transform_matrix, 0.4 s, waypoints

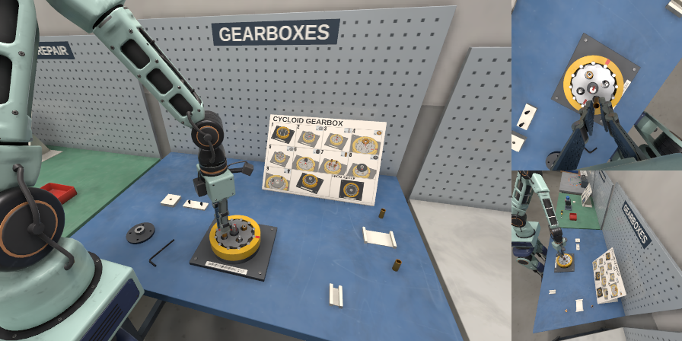R 333 -165 111, 1 0 -100, -69 -72 0, 14. Base. Camera -81 -398 584, 80 25 -54, 28 -96 -3
matrix: 0.722 -0.692 0.007 0.333 -0.692 -0.722 -0.003 -0.165 0.007 -0.003 -1.000 0.111; gripper: 0.014
base: 0.000 0.000 0.000

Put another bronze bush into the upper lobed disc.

matrix: 0.722 -0.692 0.011 0.333 -0.692 -0.722 -0.003 -0.165 0.010 -0.005 -1.000 0.102; gripper: 0.007
